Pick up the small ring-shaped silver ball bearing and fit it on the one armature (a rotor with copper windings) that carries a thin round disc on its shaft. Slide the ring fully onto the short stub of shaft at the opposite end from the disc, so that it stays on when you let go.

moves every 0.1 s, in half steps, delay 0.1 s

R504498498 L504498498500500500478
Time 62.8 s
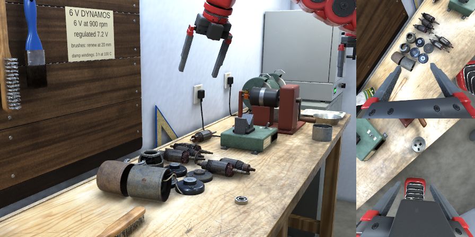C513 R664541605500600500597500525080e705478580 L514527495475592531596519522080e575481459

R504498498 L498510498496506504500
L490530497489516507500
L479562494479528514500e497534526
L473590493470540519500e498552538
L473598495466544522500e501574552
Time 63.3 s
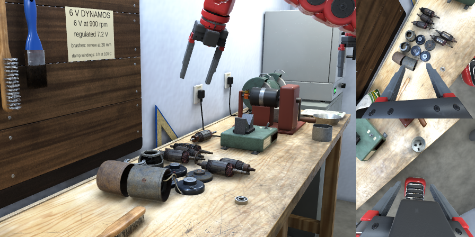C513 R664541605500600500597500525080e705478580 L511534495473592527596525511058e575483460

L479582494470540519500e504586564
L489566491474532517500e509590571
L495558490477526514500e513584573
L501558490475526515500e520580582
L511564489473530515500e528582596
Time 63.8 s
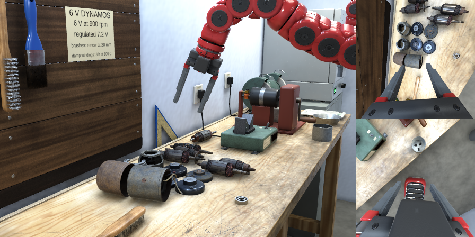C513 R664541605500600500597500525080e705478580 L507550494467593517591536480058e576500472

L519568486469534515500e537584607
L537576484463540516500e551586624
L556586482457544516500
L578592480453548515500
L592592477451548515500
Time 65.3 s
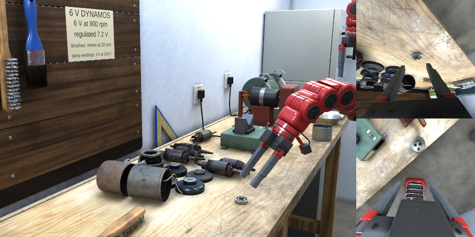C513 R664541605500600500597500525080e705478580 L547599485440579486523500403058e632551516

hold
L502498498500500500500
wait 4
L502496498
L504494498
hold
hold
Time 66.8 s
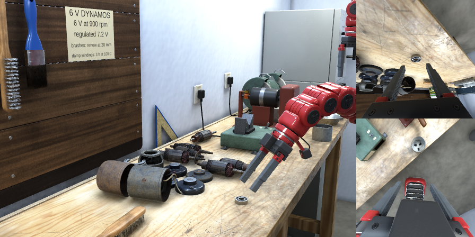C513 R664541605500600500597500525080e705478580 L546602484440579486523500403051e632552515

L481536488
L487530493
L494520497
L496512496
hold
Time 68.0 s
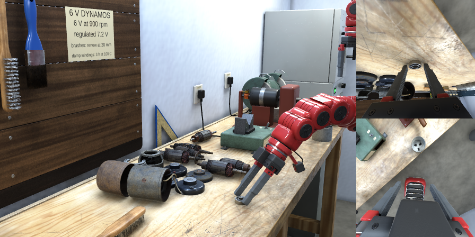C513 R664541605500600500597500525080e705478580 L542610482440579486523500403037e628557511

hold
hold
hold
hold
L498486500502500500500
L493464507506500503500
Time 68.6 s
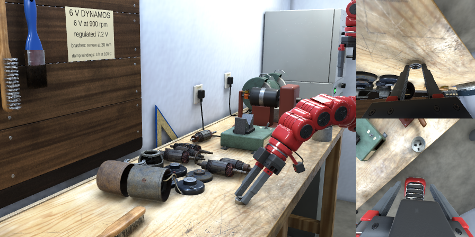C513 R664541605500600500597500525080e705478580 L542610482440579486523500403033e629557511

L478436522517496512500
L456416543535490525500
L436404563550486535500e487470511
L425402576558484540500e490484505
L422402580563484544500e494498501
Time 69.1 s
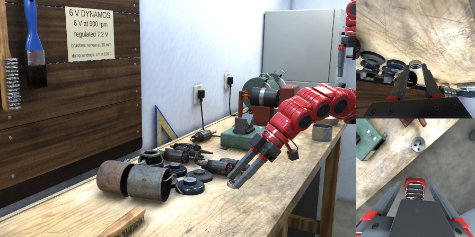C513 R664541605500600500597500525080e705478580 L534596490430571498527523406033e626551513

L424404582565484544500e496502502
L426412582567484542500e496510502
L430424585568484539500
L432436585568482537500
L436448583570482535500
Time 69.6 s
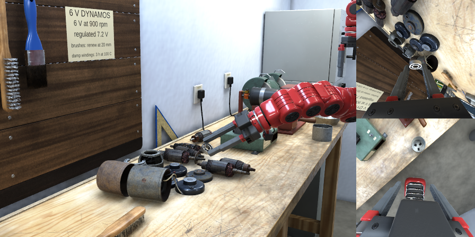C513 R664541605500600500597500525080e705478580 L519579506413548514524565428033e624551514

L438458583569480531500
L442464582571480527500
L444470580572478519500
L446476580573476511500
L446478580575476502500
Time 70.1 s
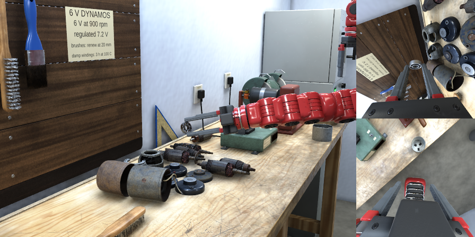C513 R664541605500600500597500525080e705478580 L505570524404520518514595473033e621553518

L448474580572478497500
L451472573568480493500e431462491
L460474564559484488500e430460481
L467478554551486483500e425454475
L473484549546488477500e423444478
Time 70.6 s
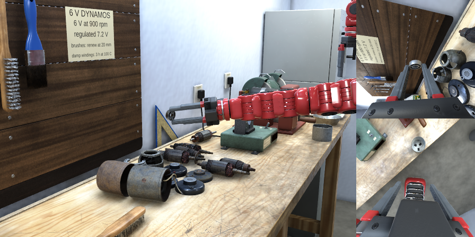C513 R664541606500600500597500525080e705478580 L494564541401514510516596525033e609547518

L475484547544490475500e422434480
L475484547544490473500e425430494
L473480549547488471500e425424510
L469468553555486466500e426416524
L470458565560486462500e423402532
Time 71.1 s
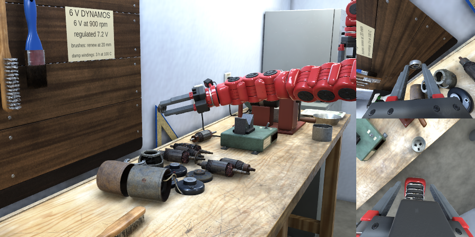C513 R663541605500600500597500525080e705478580 L486561552405529508528575559033e590531517

L473454569564486457500e421388530
L477452571564488455500
L483450566564486455500
L486448558560488456500
L491452551556488460500
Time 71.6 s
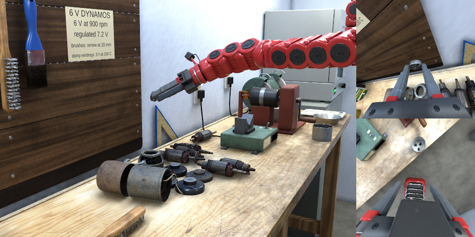C513 R664541605500600500597500525080e705478580 L480553565415550516537537585033e577512521

L494456541547490467500
L501470528534494476500
L501480514519496488500
L505490506
hold
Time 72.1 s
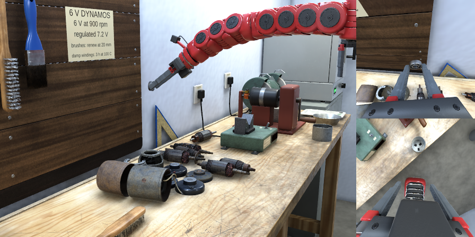C513 R664541605500600500597500525080e705478580 L479546573426561527536501593033e569493525

hold
hold
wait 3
L506494495
hold
hold
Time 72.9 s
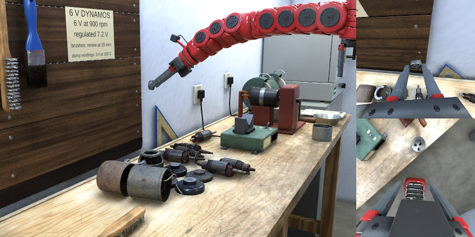C513 R664541605501600500597500525080e705478580 L479546574426561528535500594033e569493525

hold
hold
R504502500 L504500498
R504512498e498514502 L504508498e498512504
R504524498e498528502 L504522498e498526504
R504538498e496540502 L504534498e498540504
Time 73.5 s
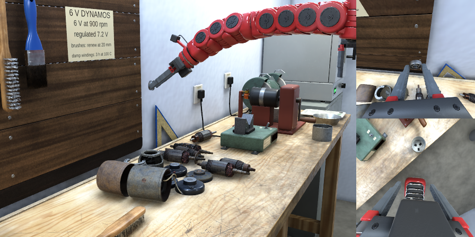C513 R664541605500600500597500525080e705479580 L479546573426561528535500594033e569493524

R502548500e496550502 L504548500e498554504
R502560500e496556502 L506558499e500564504
R502564498e498562502 L506564497e500570504
R504562498e498562502 L504560498e498568502
R504556498e498558502 L504554498e498562502
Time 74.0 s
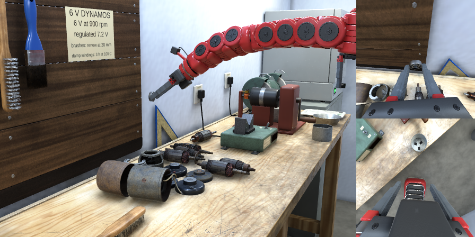C513 R663554605501600500597500525080e705492580 L479559573426561528535500594033e569506525

R504552498e498554502 L504550498e500558504
R504552498e498554502 L504550498e500558502
R504554498e498556502 L504550498e500560502
R504554498e498558502 L504552498e500560502
R504558500e498560502 L504556498e498564504
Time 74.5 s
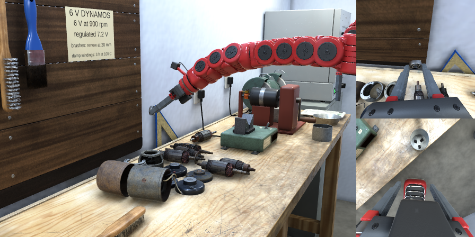C513 R664565605500600500597500525080e705501580 L479569573426561528535500593033e569516525

R502556500e496560502 L504554498e498564504
R502556500e496558502 L504554498e498562504
R502556498e496558502 L504552500e500562502
R504556498e498558502 L504554498e500562502
R504558498e498560502 L504556500e500564502
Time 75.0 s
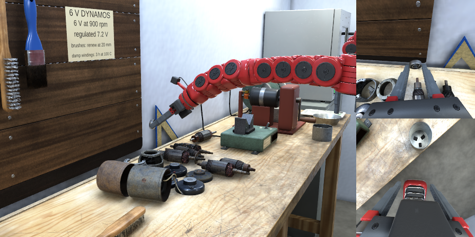C513 R664577606501600500597500525080e705514580 L479582573426561528535500594033e569528525

R504556498e498560502 L504556498e500562502
R502556498e496560502 L504554498e500560502
R502552498e496558502 L504550498e500558502
R502546498e496554502 L504544498e500554502
R504536498e498544504 L504534498e500544502
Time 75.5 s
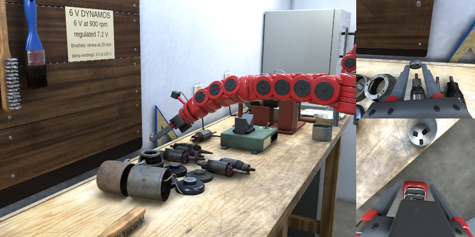C513 R664589605500600500597500525080e705526580 L479594573426561528535500594033e569540525

R504524498 L504520498
L504508498
hold
hold
R502500500
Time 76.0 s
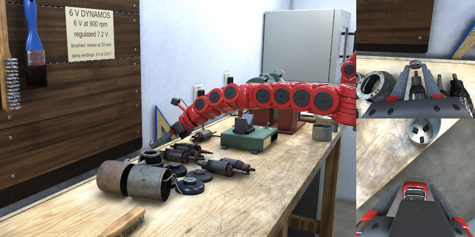C513 R664595605500600500597500525080e705532580 L479599573426561528535500594033e569546525

hold
hold
L498498500502500500500
L494500501
L494506501
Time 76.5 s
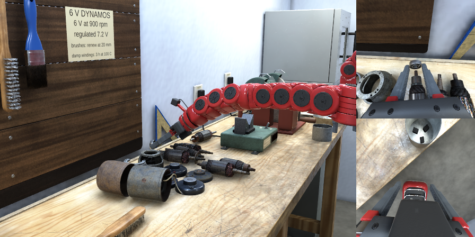C513 R664595605500600500597500525080e705532580 L479599573426561528535500594033e569546525

L498512498500500500500
L500518498
L502520498
L504524500
L504524498
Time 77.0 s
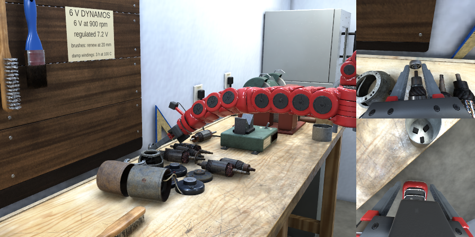C513 R664595605501600500597500525080e705532580 L477603574426561528536500593033e568549526

L504520498
L506514497
L506508497
L508504497
L510502495
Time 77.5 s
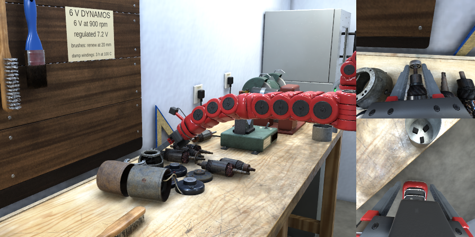C513 R664595605501600500597500525080e705532580 L477607573426561528535500594033e569554526

L512498495
L515496492
L517494492
L521496492
L523496492
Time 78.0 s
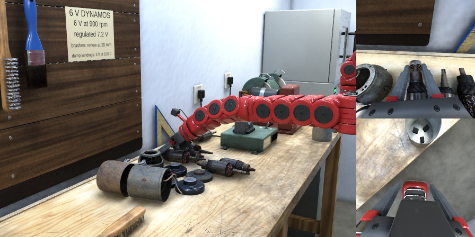C513 R664595605501600500597500525080e705532580 L479608573426561528535500594033e570556524

L523498492
L519498492
L514496495
L512496497
L508498495
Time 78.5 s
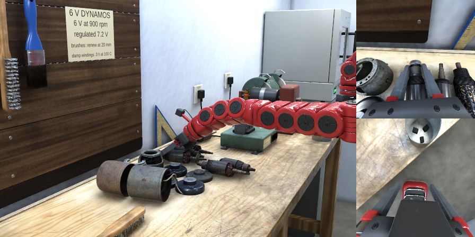C513 R664595605501600500597500525080e705532580 L483608571426561528535500594033e573560520

hold
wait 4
L504498500
hold
L504500502
hold
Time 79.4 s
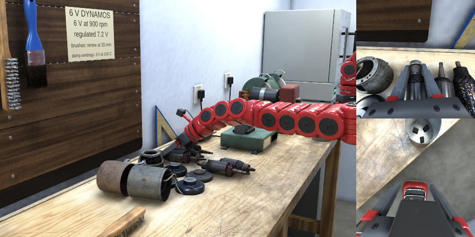C513 R664595605500600500597500525080e705532580 L484608571426561528535500594033e573560520

hold
hold
L506498497
L508496497
L510498497
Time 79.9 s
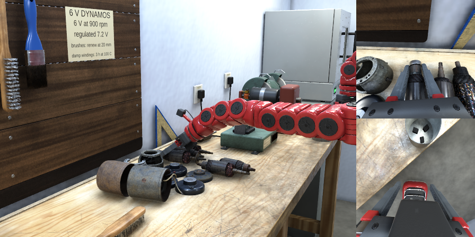C513 R664595605501600500597500525080e705532580 L484608571426561528535500594033e573561520

L508498497
L508498497
L506498497
hold
hold
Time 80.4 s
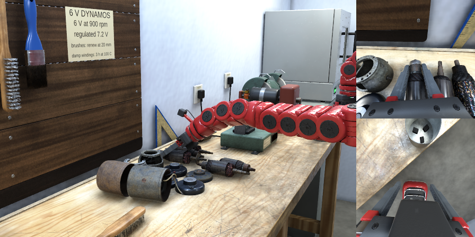C513 R664595605500600500597500525080e705532580 L485608571426561528536500593033e574562520

L504498498500500498510
hold
hold
hold
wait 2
L504486498
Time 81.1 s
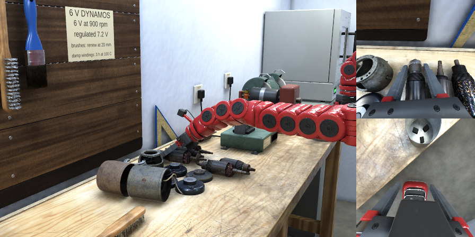C513 R664595605501600500597500525080e705532580 L485608571427562528536500593043e574561520

L506470497
L512454495
L517444492
L529436491e526502497
L547428483e549522505
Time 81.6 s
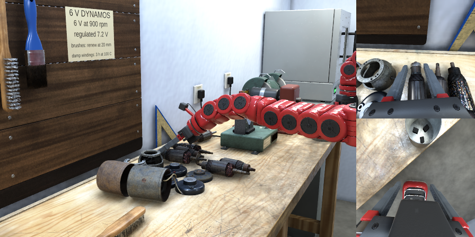C513 R664595605501600500597500525080e705532580 L486601570426561528536500593043e575559519

L562420478e567534523
L571414471e579530542
L573416466e576518555
L567428467e566508558
L555444472e549504551
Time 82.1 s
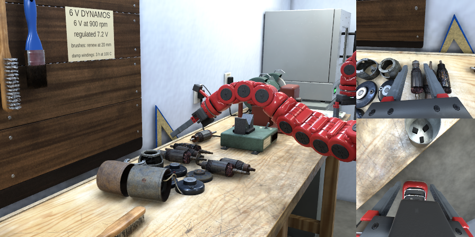C513 R664595605501600500597500525080e705532580 L499585566426561529536499593043e588563523

L538458480e532502539
L527474489e517500526
Le507498513
L508494499
hold
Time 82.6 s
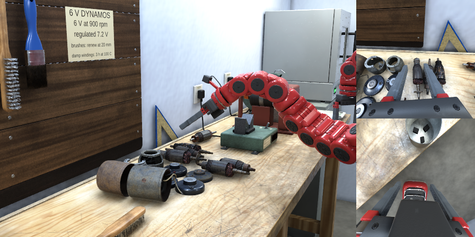C513 R663595605501600500597500525080e705532580 L505578562427562529536499593043e595564530

hold
R502498498
hold
hold
hold
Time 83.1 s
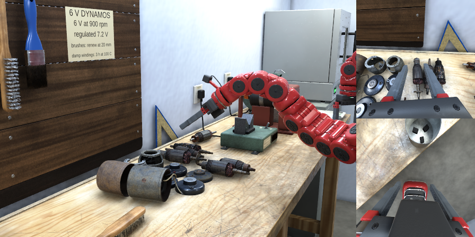C513 R664595605501600500597500525080e705532580 L505578562427562528536500593043e595563530

L504496500
hold
hold
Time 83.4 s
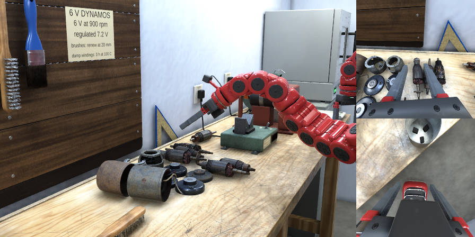C513 R664595605501600500597500525080e705532580 L505578562427562528536500593043e595563530

hold
hold
L502498498
done
